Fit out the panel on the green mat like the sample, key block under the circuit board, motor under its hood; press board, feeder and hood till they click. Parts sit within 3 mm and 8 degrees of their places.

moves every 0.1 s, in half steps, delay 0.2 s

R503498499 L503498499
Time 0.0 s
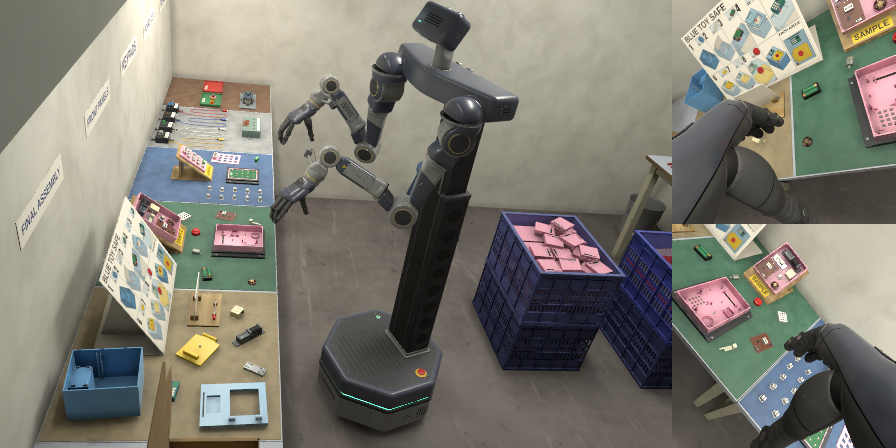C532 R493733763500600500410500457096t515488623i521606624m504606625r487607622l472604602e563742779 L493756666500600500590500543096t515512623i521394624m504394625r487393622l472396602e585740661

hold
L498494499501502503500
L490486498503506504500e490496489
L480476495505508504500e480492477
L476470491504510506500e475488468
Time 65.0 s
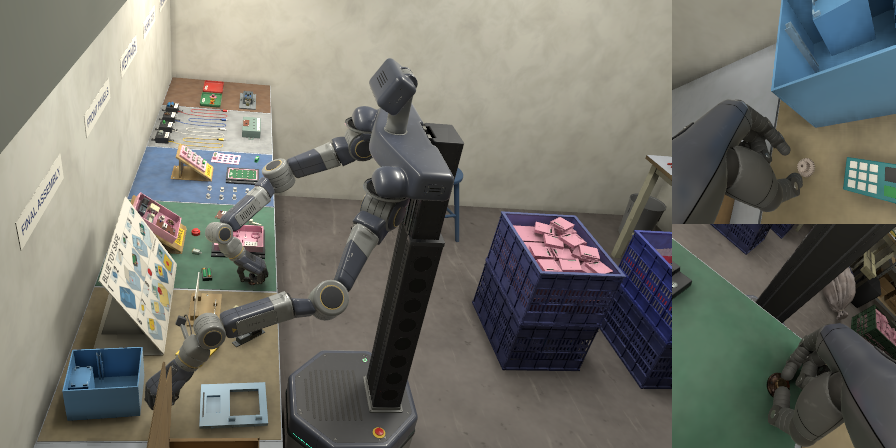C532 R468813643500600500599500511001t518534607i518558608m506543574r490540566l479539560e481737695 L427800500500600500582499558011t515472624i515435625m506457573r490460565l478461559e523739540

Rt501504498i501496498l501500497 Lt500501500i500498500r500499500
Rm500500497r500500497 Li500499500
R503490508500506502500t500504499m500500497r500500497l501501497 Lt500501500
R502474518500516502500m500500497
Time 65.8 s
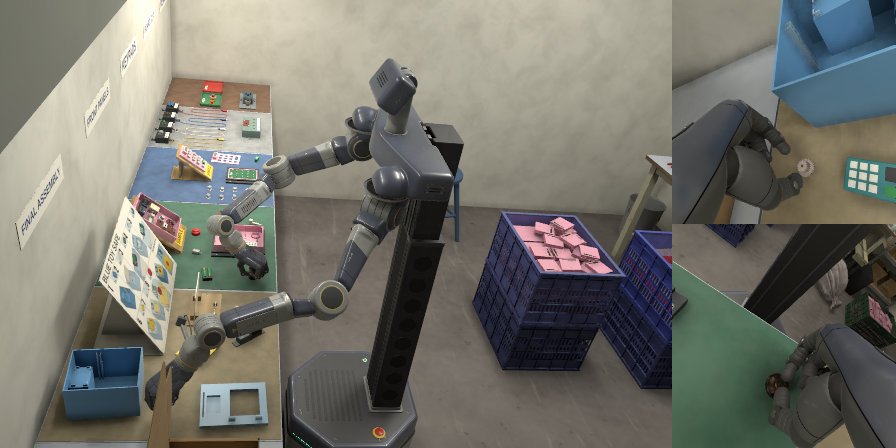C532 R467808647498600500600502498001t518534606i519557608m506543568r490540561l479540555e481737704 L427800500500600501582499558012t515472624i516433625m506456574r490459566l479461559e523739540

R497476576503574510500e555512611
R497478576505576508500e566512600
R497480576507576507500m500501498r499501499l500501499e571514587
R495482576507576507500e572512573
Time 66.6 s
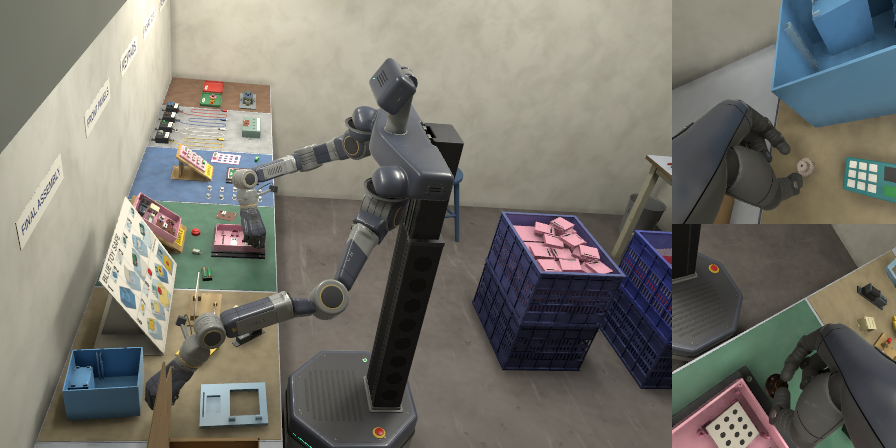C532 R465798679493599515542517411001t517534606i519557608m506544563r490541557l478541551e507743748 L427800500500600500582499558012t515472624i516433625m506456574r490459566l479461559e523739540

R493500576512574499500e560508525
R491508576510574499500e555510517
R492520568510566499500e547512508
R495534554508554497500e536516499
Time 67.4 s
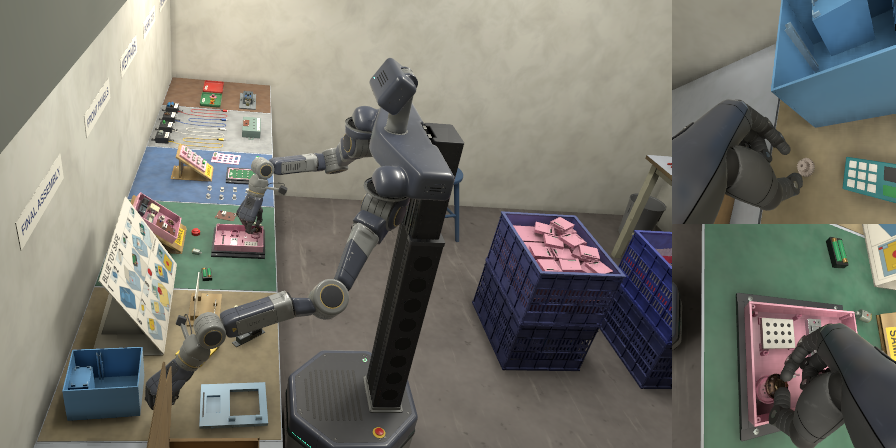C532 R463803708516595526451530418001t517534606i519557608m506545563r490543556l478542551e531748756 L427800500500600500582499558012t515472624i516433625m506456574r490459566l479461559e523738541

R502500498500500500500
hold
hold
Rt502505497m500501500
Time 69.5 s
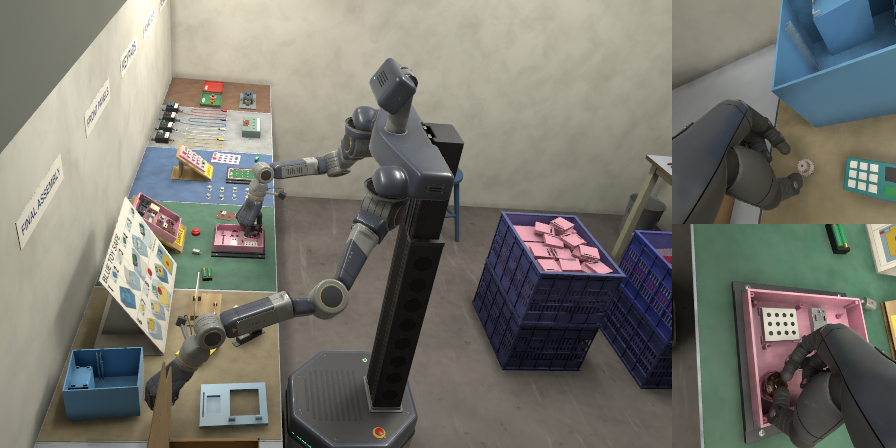C532 R462808709516596525448529420002t518534606i519557608m506545563r490543556l478542551e533750755 L427800500500600500582499558012t515472624i516433625m506456574r490459566l479461559e523738541

R502500500
hold
hold
Rt500502499i500497499
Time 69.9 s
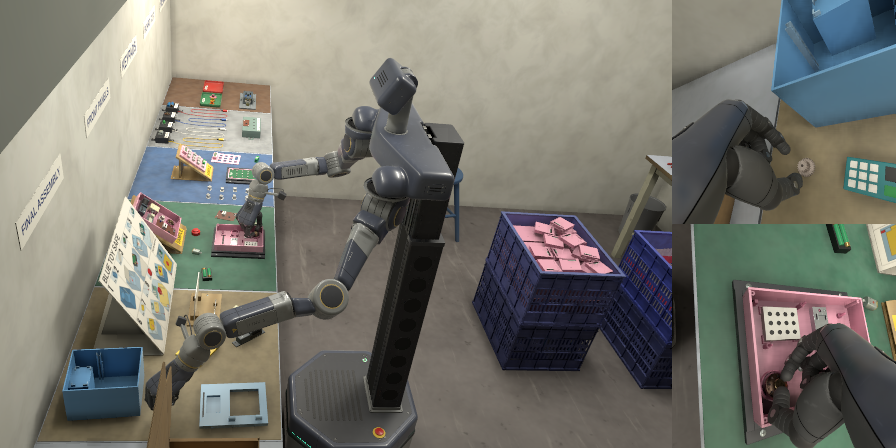C532 R462808709516596525448529420002t518534606i519557608m506545563r490543556l478542551e533750755 L427800500500600500582499558012t515472624i516433625m506456574r490459566l479461559e523738541

Rt499500500i500499500
Rt500498500i500502500
Rt500497500i500503500
Rt501496500i500506500m500500501
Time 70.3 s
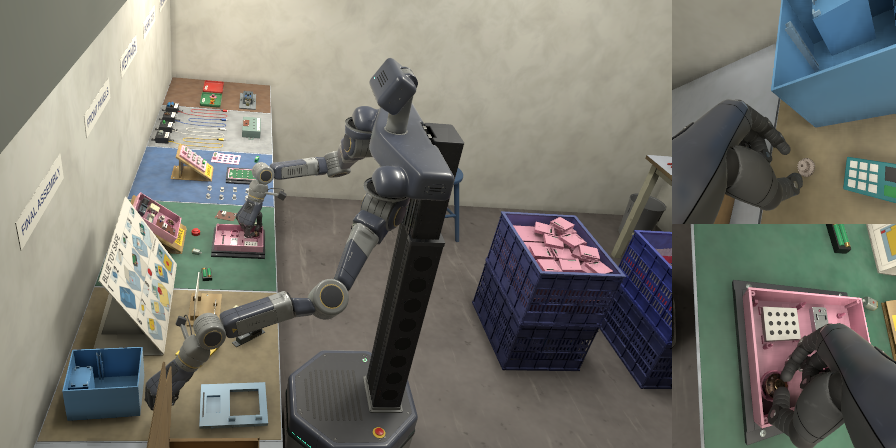C532 R462808709516596525448529420002t518534606i519556608m506545563r490543556l478542551e533750755 L427800500500600500582499558012t515472624i516433625m506456574r490459566l479461559e523738541

Rt500498500i499506500m500499505r500499502l500499501
Ri499504500m500500506r500498506l501498505
Rm500500506r500498504l500498504
R500488500498496502500m500500505r500497504l501499506
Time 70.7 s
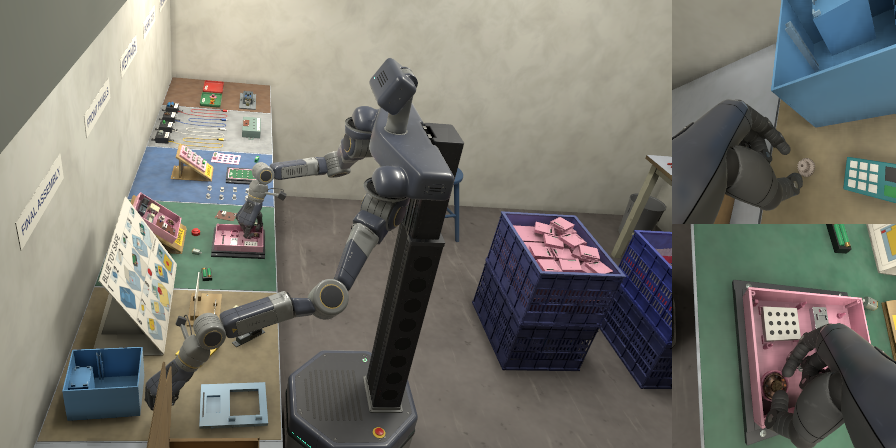C532 R462808709516596525448529420008t518530606i519563608m506545566r490542557l478541551e533750755 L427800500500600500582499558012t515472624i516433625m506456574r490459566l479461559e523738541

R496466498494492503500m500499505r500499505
R490450495483484509500m500499504l501499504
R483450488471472513500l500500502
R481460488469470515500r500500502l500500501
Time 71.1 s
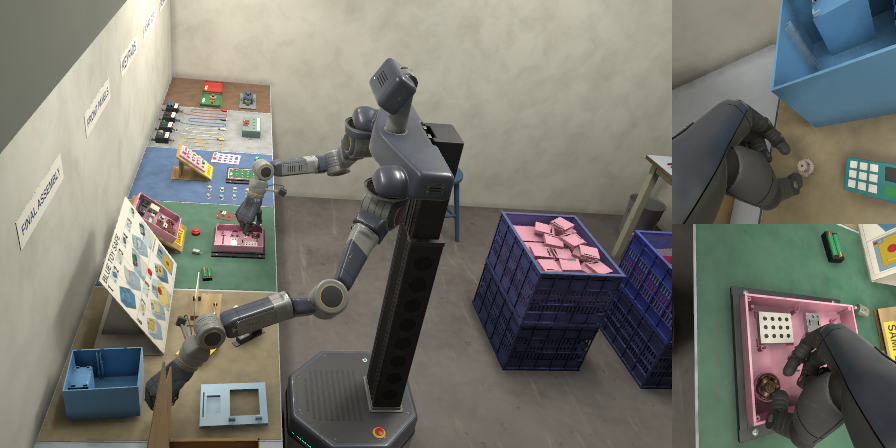C532 R461803709512597522452525416008t518530606i518564608m506544573r490540563l479540558e533749755 L427800500500600500582499558012t515472624i516433625m506456574r490459566l479461559e523738541

R483472492473474512500r500500501
R488484495479484506500
R494494497490492503500
hold
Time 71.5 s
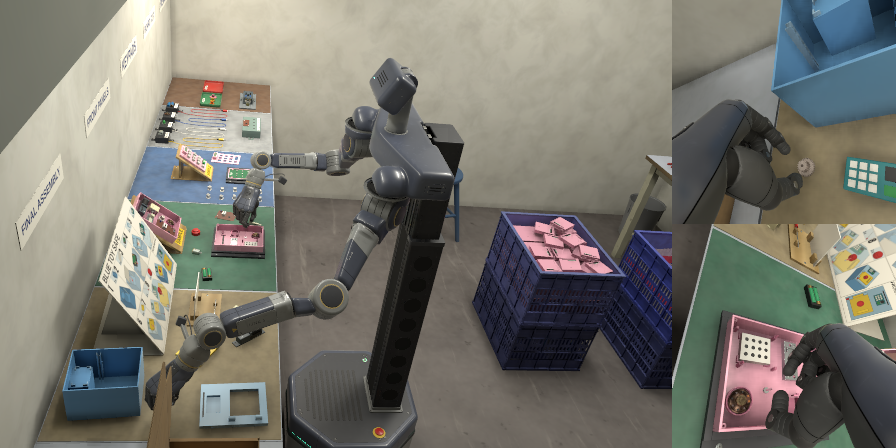C532 R456796706500600502468502405008t518530606i518564608m506544574r490540566l478539559e534749756 L427800500500600500582499558012t515472624i516433625m506456574r490459566l479461559e523738541

hold
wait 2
R504502500
hold
hold
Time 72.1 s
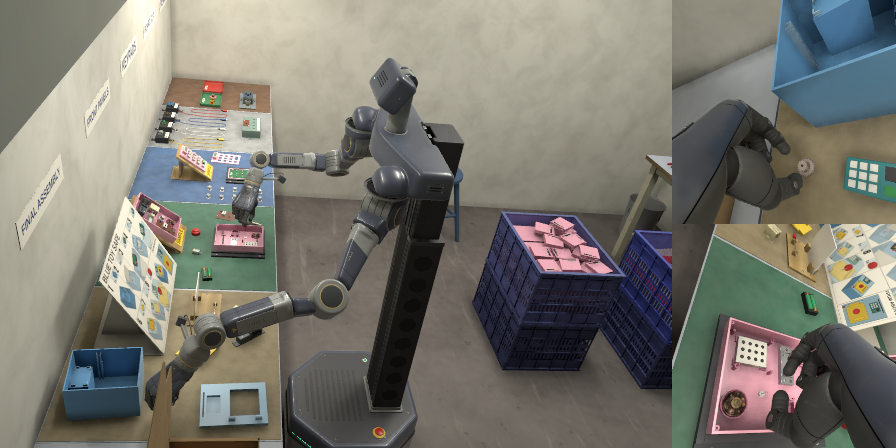C532 R456795705500600499470499405008t518530606i518564608m506544574r490540566l479539559e533750755 L427800500500600500582499558012t515472624i516433625m506456574r490459566l479461559e523738541

hold
Rt499499501i499501502
Rt500493509i498509510
Rt501479517i497525517
Rt500466516i498534513
Rt498467508i500528505
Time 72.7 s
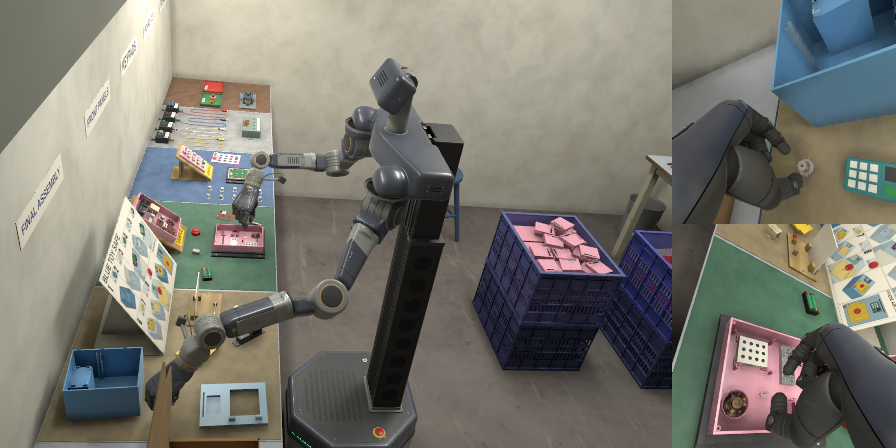C532 R456796705500600499470499405015t518526612i516569615m506544574r490540566l479539559e533750755 L427800500500600500582499558012t515472624i516433625m506456574r490459566l479461559e523738541

Rt498478501i501517499
Rt497490498
Ri500503499
hold
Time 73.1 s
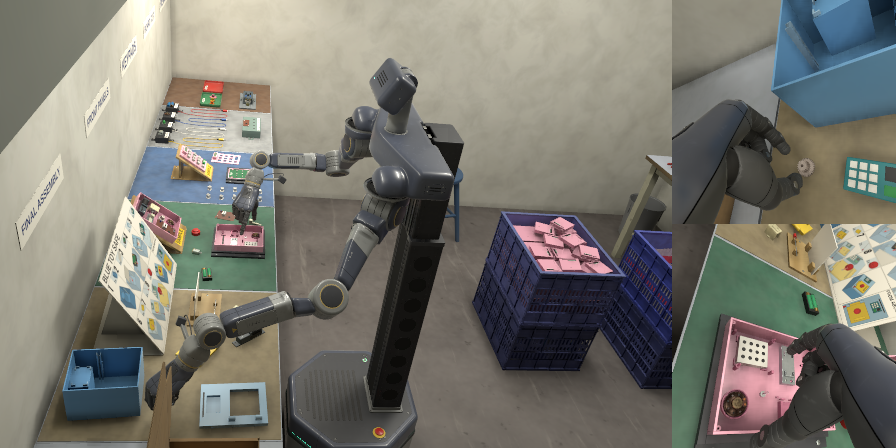C532 R456796705500600499470499405069t516490624i515604624m506544574r490540566l479539559e533750755 L427800500500600500582499558012t515472624i516433625m506456574r490459566l479461559e523738541

R496492498t500511501i499493501
R487478491t500515502i499488501
R475472482500498500500i500490500
R466480475500496500500e448478499
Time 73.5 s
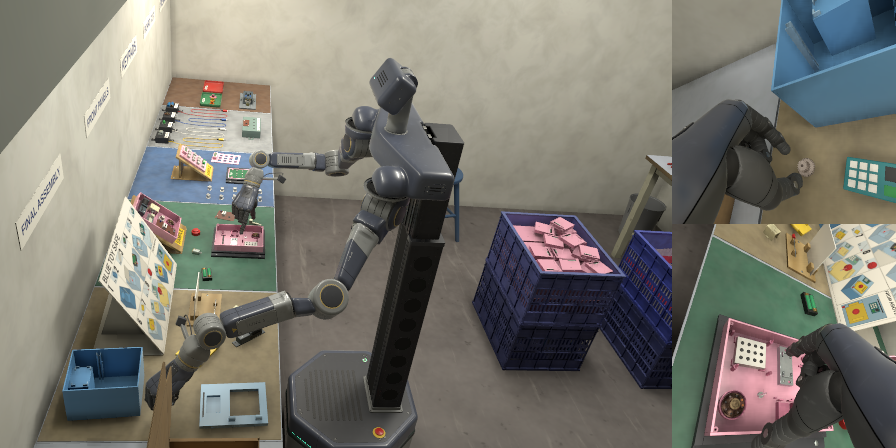C532 R455795705500600499470499405063t515493624i515598626m506544574r490540566l479539559e533750755 L427800500500600500582500558012t515472624i516433625m506456574r490459566l479461559e523738541

R460492470500494500500t500502499i500493499
R458498470t500502498i500489500
R458502470500496500500t500507499i500488500
R458504470500494502500t500510500i500488500
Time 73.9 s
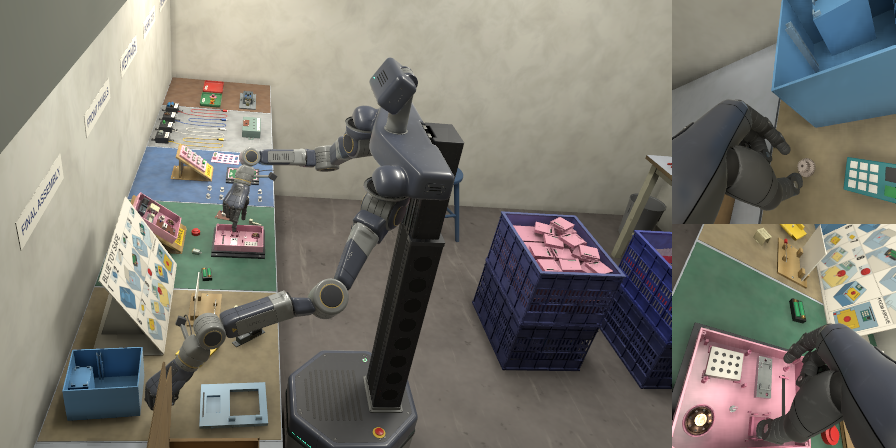C532 R447791699500600500473500404046t515504625i515587625m506544574r490540566l479539559e523746755 L427800500500600500582500558012t515472624i516433625m506456574r490459566l479461559e523738541

R460504470500494502500t500511500i500489500
R460506470t500511500i500495500
R460508472500496500500t500509500i500495500
R460508472500496500500t500501500i500494499
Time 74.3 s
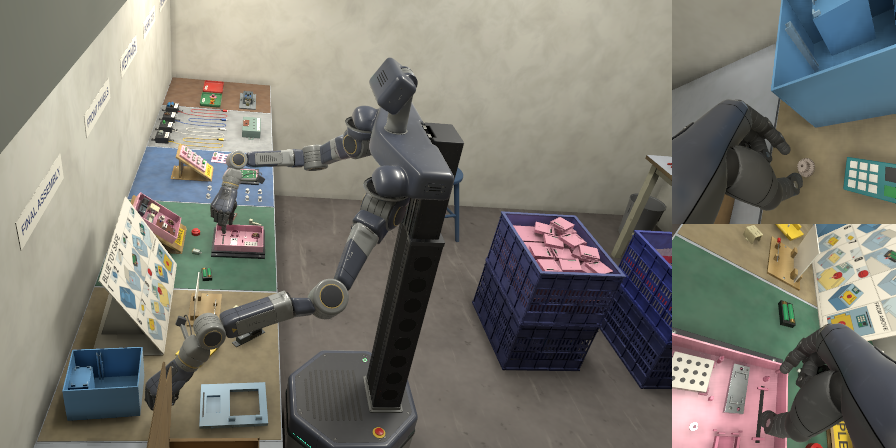C532 R438792692500600500477500403028t515515625i515572626m506544574r490540566l479539559e512744750 L427800500500600500582499558012t515472624i516433625m506456574r490459566l479461559e523738541

R460508470500496502500t502517496i503478494m500500498r500501498l500500499e450484470
R458510470500496502500t500502500i500498500m500499500r500501500l501500500
R460510472500496502500t501516497i501489497m500500499r500500499l500500499
R460510472500496502500t499496502i498512503m500500501r500500501l500500501
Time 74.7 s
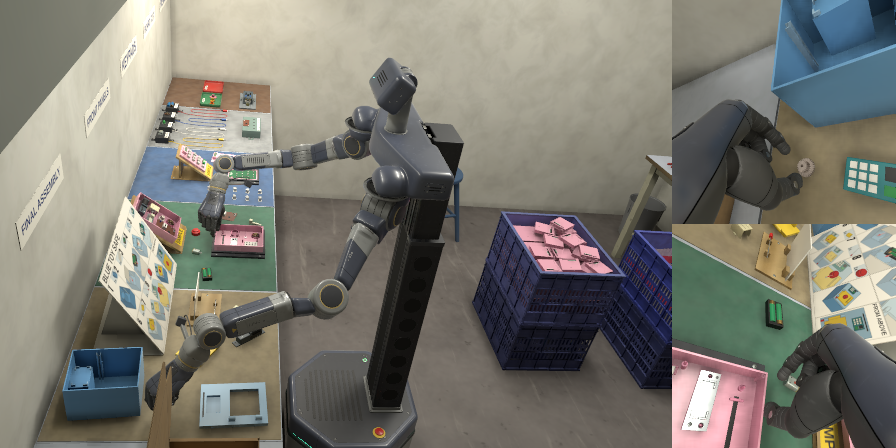C532 R428795686500600500480500402009t516527623i517558623m506544573r490540565l478539559e501741744 L427800500500600500582499558012t515472624i516433625m506456574r490459566l479461559e523738541

R460512472500496500500
R462516473500494500500r500500501
R470516477
R483514486
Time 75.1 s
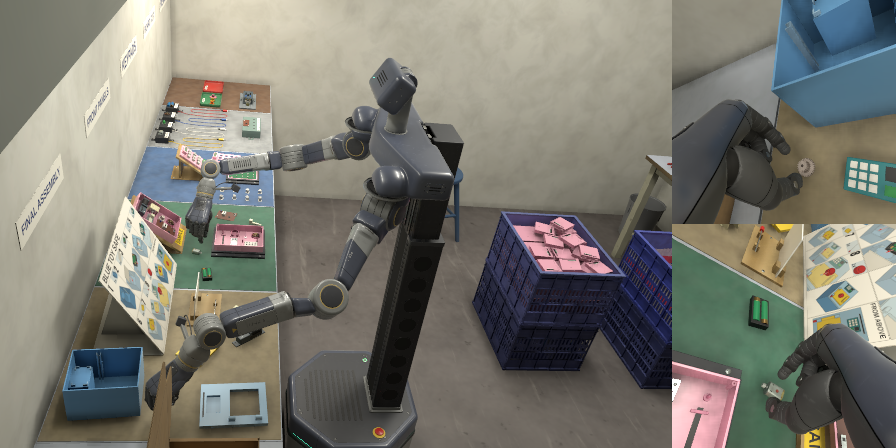C532 R419798679501600500483500401014t515526625i515567625m507544574r490540566l478539560e492738735 L427800500500600500582499558012t515472624i516433625m506456574r490459566l479461559e523738541

R492508495
hold
hold
hold
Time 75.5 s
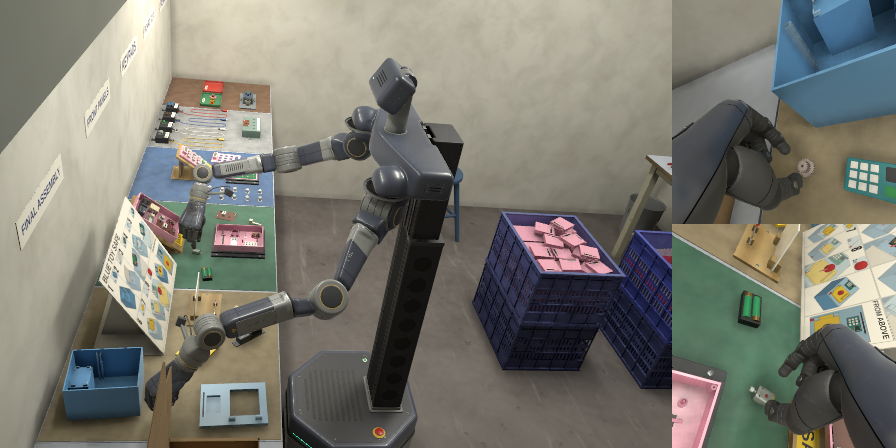C532 R415800676500600500484500401016t515525625i515569626m507544574r490540566l478539560e487737727 L427800500500600500582499558012t515472624i516433625m506456574r490459566l479461559e523738541

hold
R502500500
R502502500
R502512504500504500500
R501524506500508500500
R501532506
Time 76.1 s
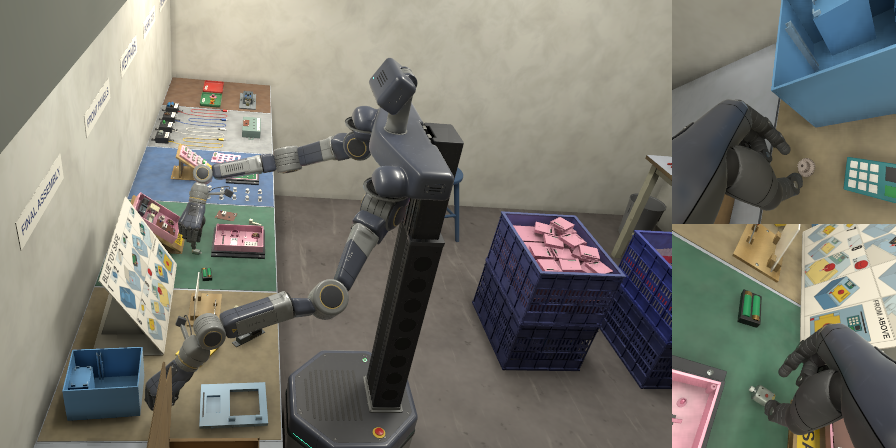C532 R415801677500600500484500401016t515525625i515569626m507544574r490540566l478539560e487737727 L427800500500600500582499558012t515472624i516433625m506456574r490459566l479461559e523738541

R504532502
R502522500500502502500
R502514502
R504506502
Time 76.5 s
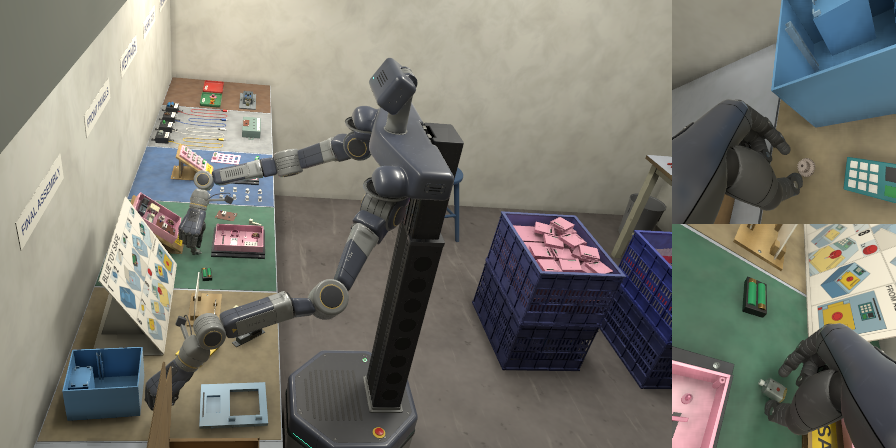C532 R415808677500600500481500402016t515525625i515569626m507544574r490540566l478539560e488739725 L427800500500600500582499558012t515472624i516433625m506456574r490459566l479461559e523738541

hold
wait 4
R502496500
hold
hold
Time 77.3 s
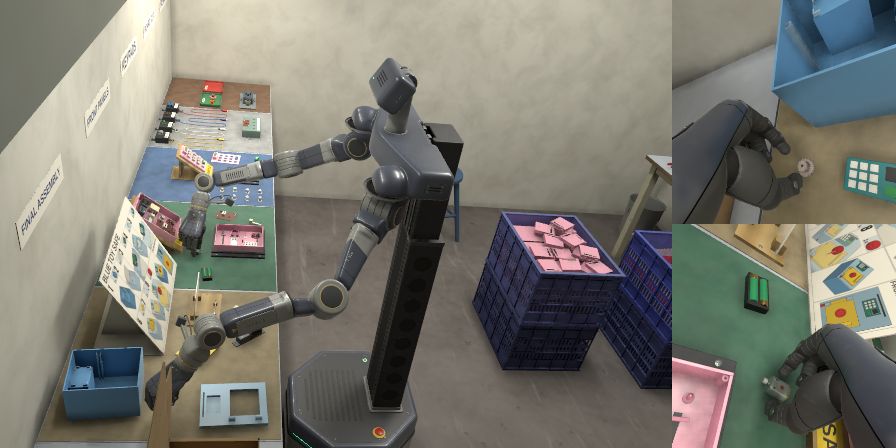C532 R415809677500600500480500402016t515525625i515569626m507544574r490540566l478539560e488740725 L427800500500600500582499558012t515472624i516433625m506456574r490459566l479461559e523738541

hold
R502498502t500508500i500494500
hold
Ri500494500
Rt501507500i501494500
Rt500502499i500497499
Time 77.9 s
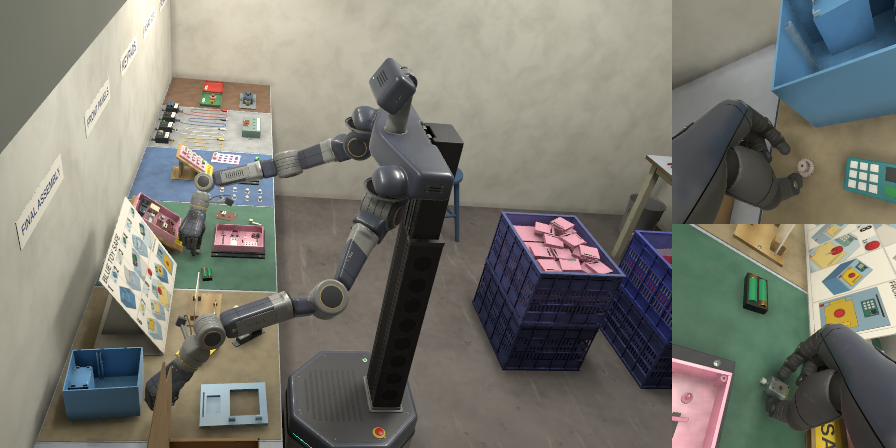C532 R414809677500600500480500402009t515530625i515565626m507544574r490540566l478539560e488740725 L427800500500600500582499558012t515472624i516433625m506456574r490459566l479461559e523738541

Rt501507498i501493498r500500499l501500499
Rt501512496i502488496m500500497r500500497l501500497
Rt501516494i502486495
Rt501515495i502486495m500500497r500500497
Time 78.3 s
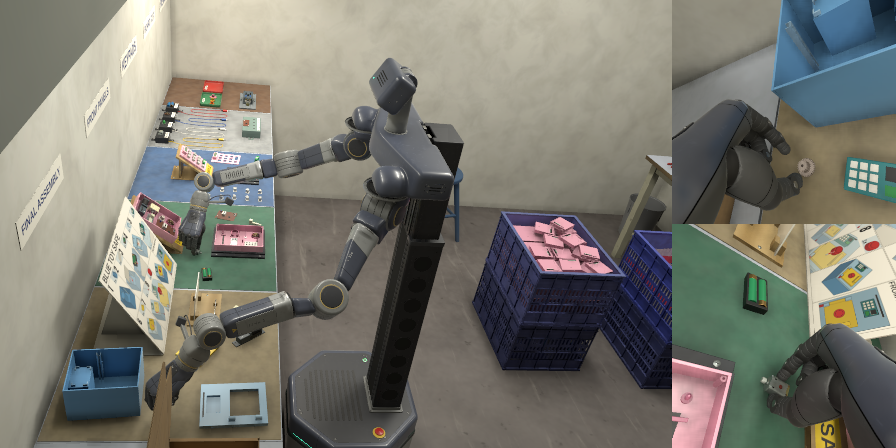C532 R414809677500600500480500402006t515532625i515562626m507544574r490540566l479539560e488740725 L427800500500600500582499558012t515472624i516433625m506456574r490459566l479461559e523738541

Rt501515495i502485495m500500497r500500497l500500498
R506486503500502500500m500500497l501500498
R507462507500506500500m500500497r500500497l501501498e506490529
R516448520500520500500t502515495m500500497r500500497l500501498e523494556
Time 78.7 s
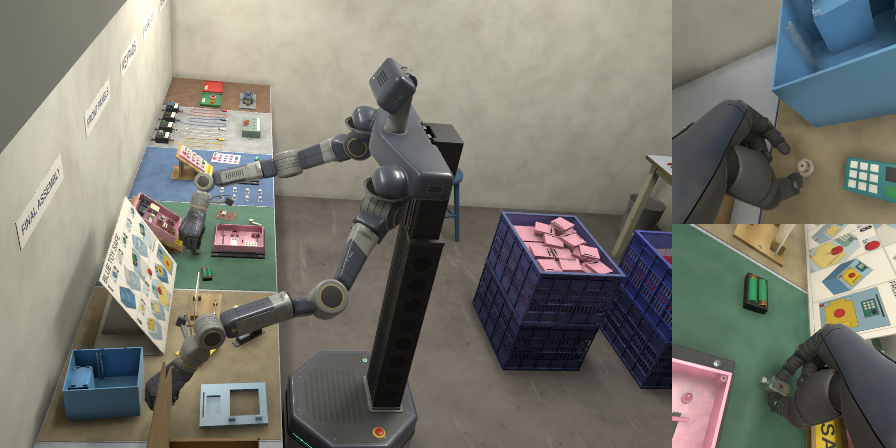C532 R414809677500600500480500402004t515534624i515562625m507544570r490540562l479539556e488740725 L427800500500600500582499558012t515472624i516433625m506456574r490459566l479461559e523738541

R531448535500536500500e549506577
R546456548500550500500m500500497r500501497l500500498e571516581
R555468557498564500500e588522576
R559480559498572500500m500500497l500501498 L502498502
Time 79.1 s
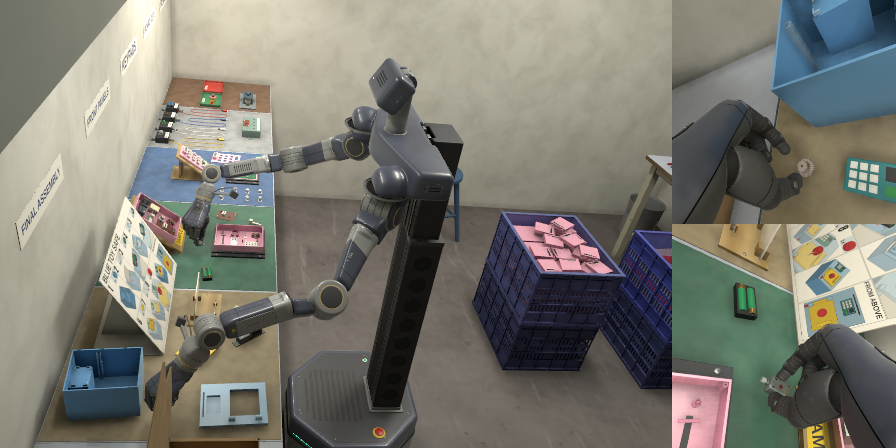C532 R418800681500600501466501406004t515534624i515562625m507544567r490540559l479540554e494740737 L427800500500600501582499558012t515472624i516433625m506456574r490459566l479461559e523739540

R561492560498572498500
R561500560498572498500m500501498r499501499
R559506561500574500500
R555512559500570500500
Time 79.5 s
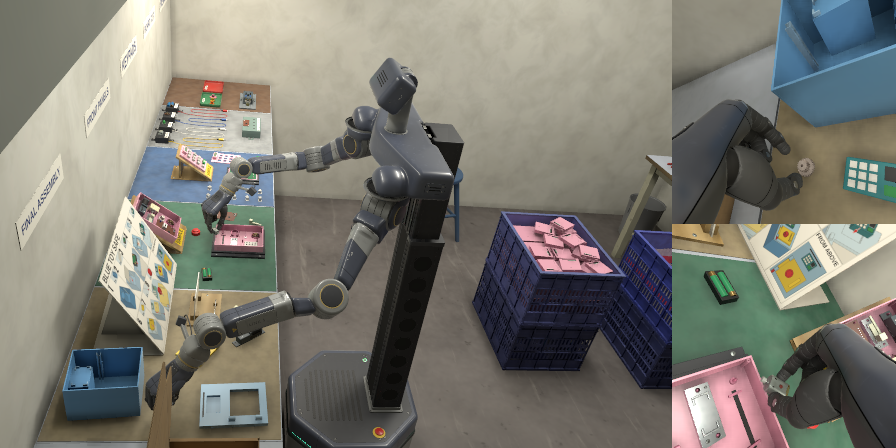C532 R430795694500600500424500435004t515534624i515562625m507544564r491541557l478541552e516746751 L427800500500600500582499558012t515472624i516433625m506456574r490459566l479461559e523738541

R546522548500558498500r500502499e571544472
R535530535502542498500e551534472
R520528520502524498500
R509520509500510498500
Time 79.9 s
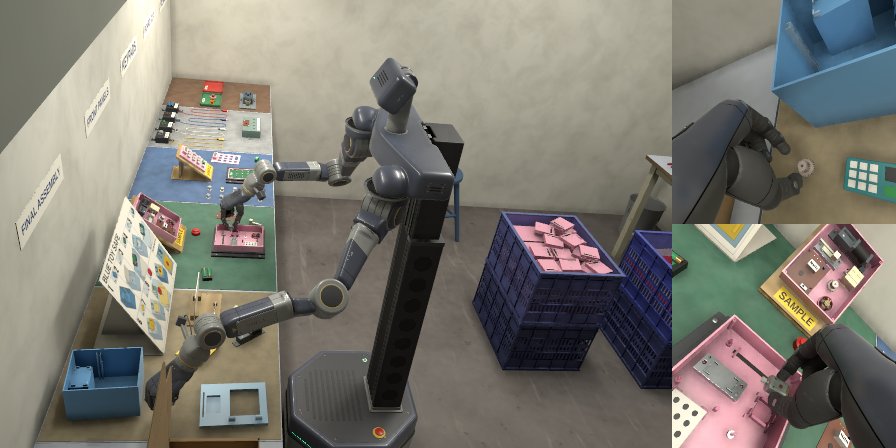C532 R442798706499600499402499480005t515534624i515562625m507545563r490542556l478541551e537757748 L427800500500600500582500558012t515472624i516433625m506456574r490459566l479461559e523738541

R504510504
hold
hold
R504500500502502500500
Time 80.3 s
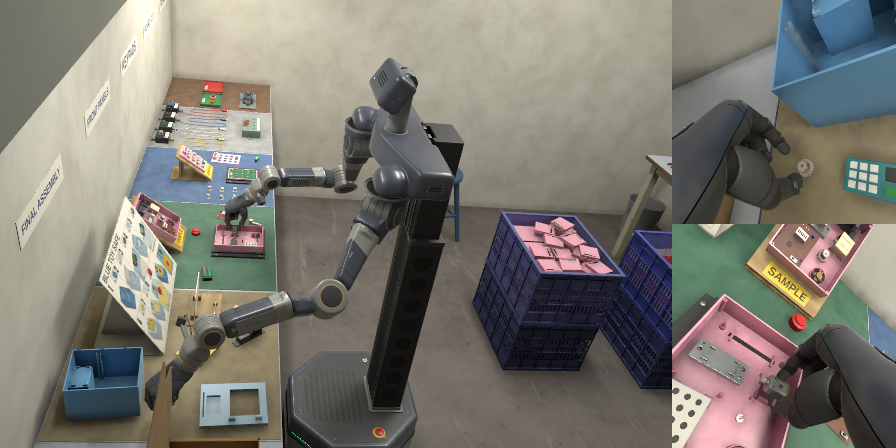C532 R444802709500600500400500491005t515534624i515562625m507545563r490543556l478541551e541760745 L427800500500600500582499558012t515472624i516433625m506456574r490459566l479461559e522738541

R504502500502504500500
R504504500
R504506502
R502508502
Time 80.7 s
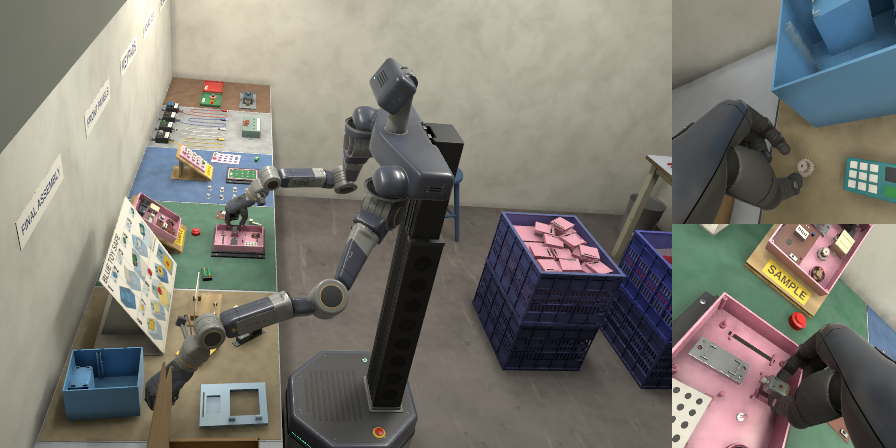C532 R444803709500600501400500493005t515534624i515562625m507545563r490543556l478541551e541761744 L427800500500600500582499558012t515472624i516433625m506456574r490459566l479461559e523738541

R502506502
R502504500
R502504500
hold
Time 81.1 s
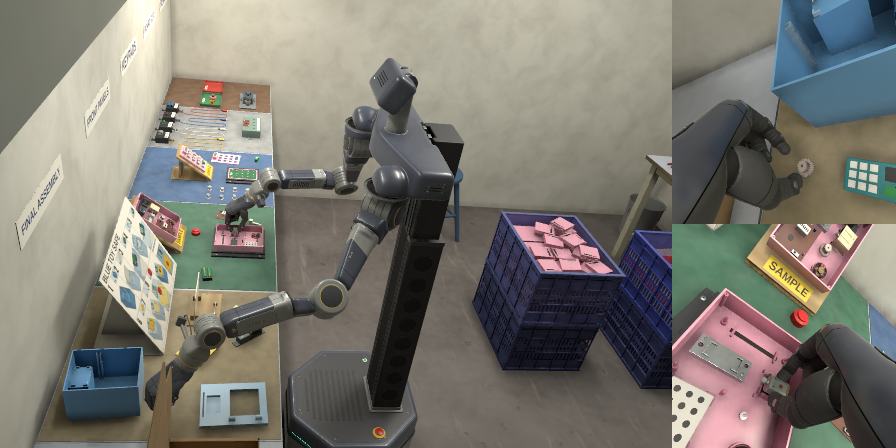C532 R445804709500600501400500493005t515534624i515562625m507545563r490543556l478541551e542761744 L427800500500600500582499558012t515472624i516433625m506456574r490459566l479461559e523738541

hold
hold
hold
hold
hold
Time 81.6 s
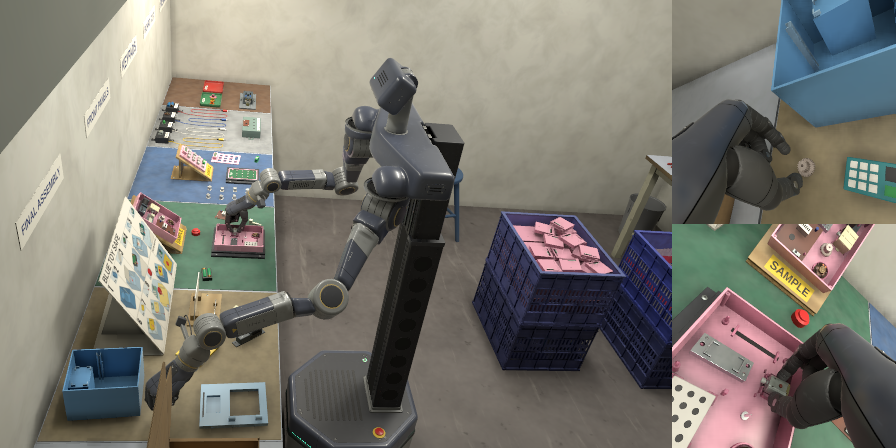C532 R445805708500600501400500493005t515534624i515562625m507545563r490543556l478541551e542761744 L427800500500600500582499558012t515472624i516433625m506456574r490459566l479461559e522738541

R502502502498500500500
R502502502494500501500
R502500504488500501500
R502502504486500501500
R502502504486502501500
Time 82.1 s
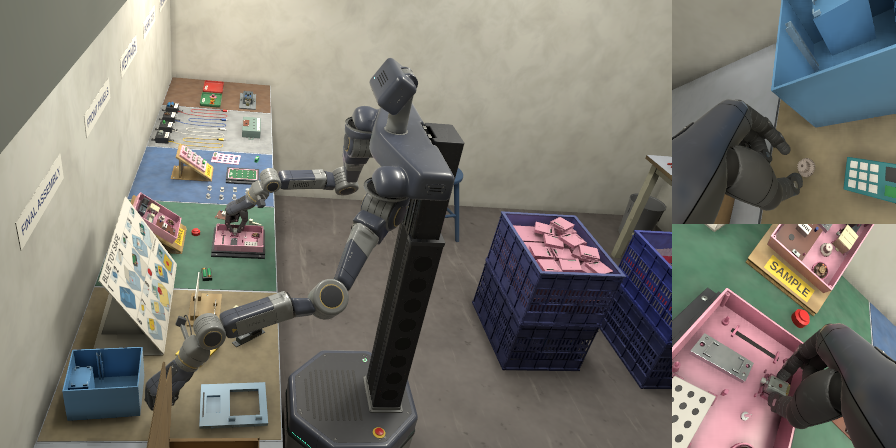C532 R445805709500600499400500493005t515534624i515562625m507545563r490543556l478541551e542761744 L427800500500600500582499558012t515472624i516433625m506456574r490459566l479461559e522738541

hold
R502502502496500500500
hold
hold
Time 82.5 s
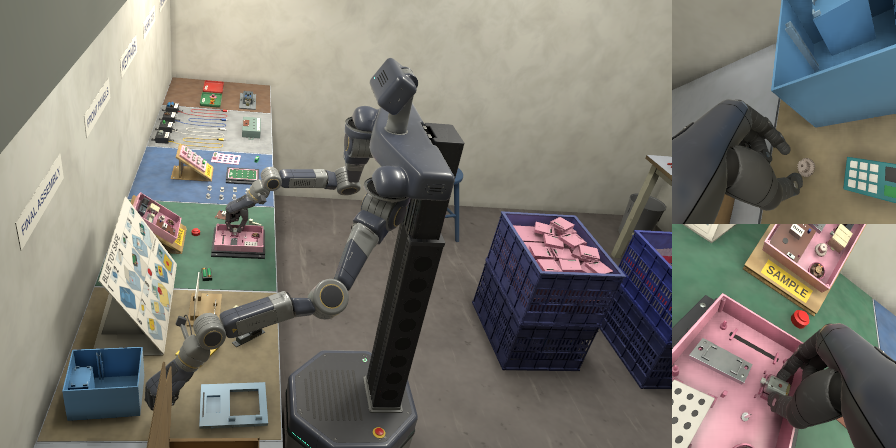C532 R445805709499600490400499494005t515534624i515562625m507545563r490543556l478541551e544761744 L427800500500600500582499558012t515472624i516433625m506456574r490459566l479461559e522738541

R502492502
R502484502
R502486500
hold
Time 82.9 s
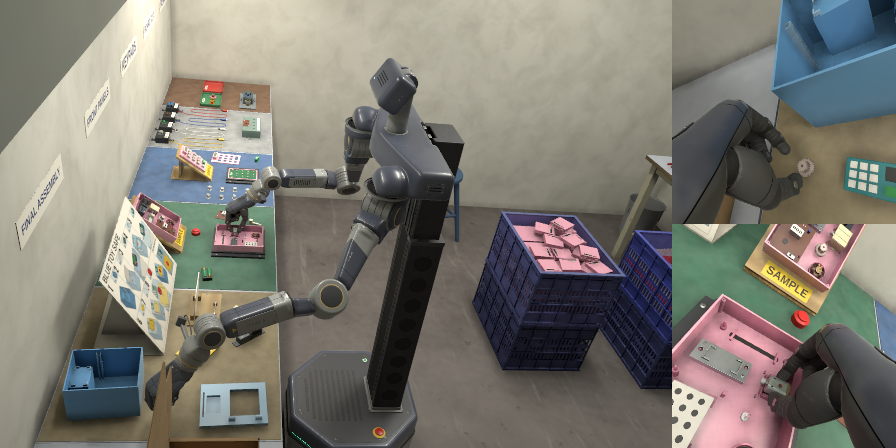C532 R445804709500599490400499494005t515534624i515562625m507545563r490543556l478541551e544761744 L427800500500600500582499558012t515472624i516433625m506456574r490459566l479461559e522738541

hold
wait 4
R500500500
hold
hold
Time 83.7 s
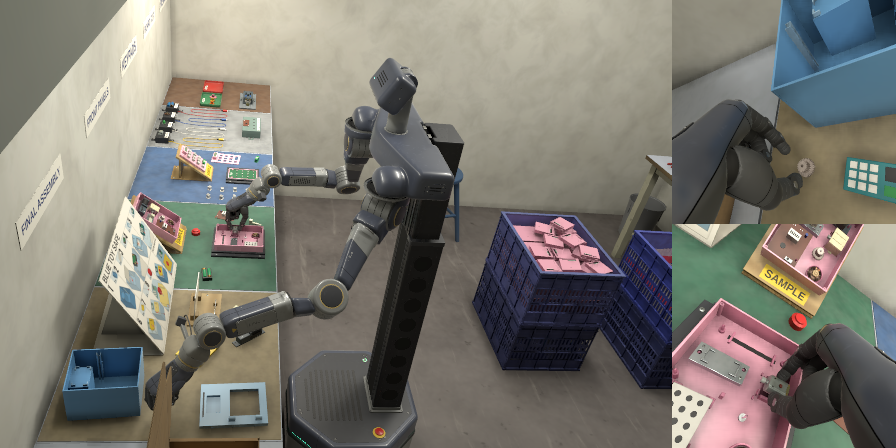C532 R445803709500599490400499494005t515534624i515562625m507545563r490543556l478541551e544760745 L427800500500600500582499558012t515472624i516433625m506456574r490459566l479461559e523738541

hold
R504502502500496502500
R504502502498494502500
R502504502498496500500
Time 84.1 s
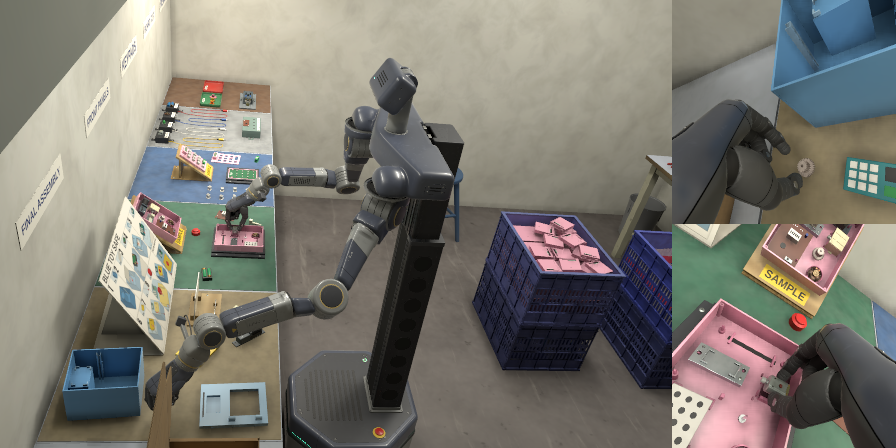C532 R445803709499599490400499493005t515534624i515562625m507545563r490543556l478541551e544760745 L427800500500600500582499558012t515472624i516433625m506456574r490459566l479461559e523738541

R502506500500498500500
R502506500
R502506500t501514496
R502506502
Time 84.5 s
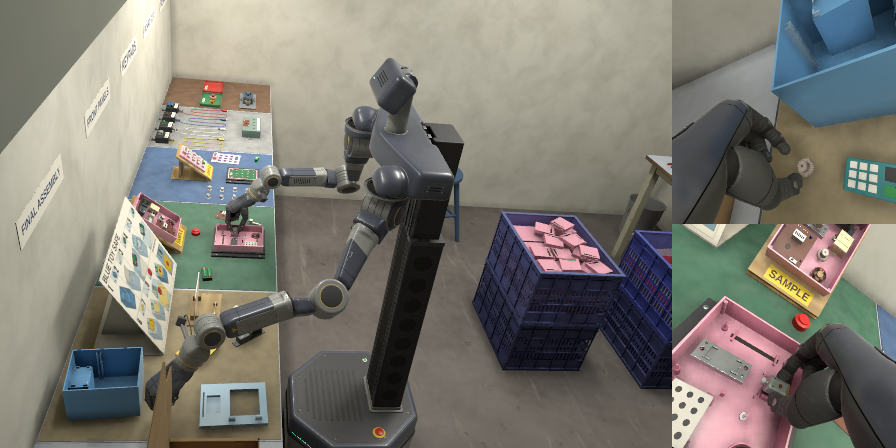C532 R445804709499599489400498490005t515534624i515562625m507545563r490543556l478541551e544760745 L427800500500600500582499558012t515472624i516433625m506456574r490459566l479461559e523738541

R502504502
R502502500
hold
hold
